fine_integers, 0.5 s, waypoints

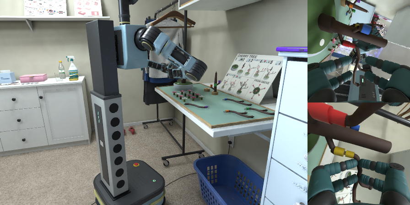R 560 -52 992, 98 19 4, -9 28 95, 0, tips 19 -10 107, 19 7 107, -19 8 107, -19 -10 107. L 493 50 974, -35 -94 5, 30 -7 95, 24, tips 19 20 109, 19 -20 109, -19 -21 109, -19 20 109. Base. Camera -526 -1061 1168, 56 78 -29, 80 -59 -3
55970,-5238,99225,8463,14141,11448,29,1855,-959,10668,1857,690,10686,-1857,752,10705,-1857,-951,10671,49253,4995,97371,15479,-360,-5327,2379,1856,1959,10879,1857,-2040,10889,-1857,-2053,10902,-1857,1989,10868,0,0,0

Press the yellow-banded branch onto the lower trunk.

55853,-5251,97833,8450,14147,11453,0,1853,52,9892,1857,-796,9421,-1857,-928,9152,-1857,747,9098,49202,4991,97398,15488,-358,-5328,2403,1855,1974,10887,1857,-2031,10898,-1857,-2037,10908,-1857,2015,10881,-3,-6,1
